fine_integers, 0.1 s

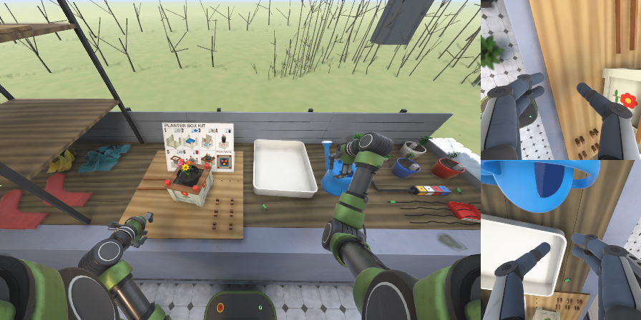R 610 -454 211, 0 0 -100, -98 -22 0, 32, tips 0 -25 145, 12 24 146, -12 24 147. L 371 388 126, 37 18 -91, 90 -30 31, 50, tips 0 34 146, 12 -33 147, -12 -33 146. Base. Head 0 46. Camera 114 -1 798, 70 0 -72, 0 -100 0
60973,-45359,21093,-24527,19629,-3,3226,0,-2506,14495,1151,2426,14635,-1152,2435,14698,37085,38829,12569,23853,18091,6241,4989,0,3386,14577,1151,-3327,14679,-1152,-3298,14649,0,0,0,-9,7979

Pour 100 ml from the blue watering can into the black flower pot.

61340,-45465,20097,-25161,19955,-1846,5233,0,-3906,14495,1152,3826,14635,-1151,3834,14598,37089,38828,12567,23848,18089,6240,5006,0,3459,14576,1151,-3338,14673,-1152,-3260,14644,0,1,0,1,7980
